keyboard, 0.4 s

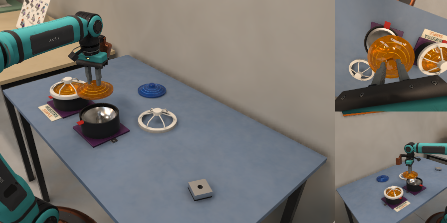R -274 554 1087, 0 100 1, -94 -1 34, 29. Base. Camera 757, 1 53 85, 100 -2 0

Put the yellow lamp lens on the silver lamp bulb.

> d9 f38 s23 x27
